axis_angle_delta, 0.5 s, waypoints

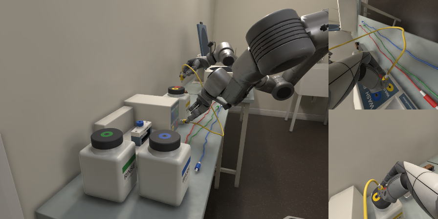R 743 -208 251, 55 54 -64, 70 -72 -1, 4, tips 16 35 134, 17 62 135, 7 49 67, -11 47 60. L 667 25 101, 66 18 -73, 6 95 29, 4, tips 16 -37 134, 17 -64 136, 7 -49 67, -11 -47 60. Base. Camera 530 874 452, 26 -91 -33, -96 -28 0

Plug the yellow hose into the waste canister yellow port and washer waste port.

right position: 2.6 2.6 -2.1; rotation: 0.99 0.16 -0.01 1.6; gripper: 0.0; thumb: 0.4 2.3 -0.9; index: 0.4 -2.1 -1.0; middle: 0.0 0.0 0.0; ring: 0.0 -0.1 0.0
left position: 2.5 1.0 -3.6; rotation: -0.18 0.65 0.74 1.0; gripper: 0.0; thumb: 0.5 -2.1 -0.7; index: 0.3 2.0 -0.8; middle: 0.0 0.0 0.0; ring: 0.0 0.0 0.0
base: 0.0 0.0 0.0
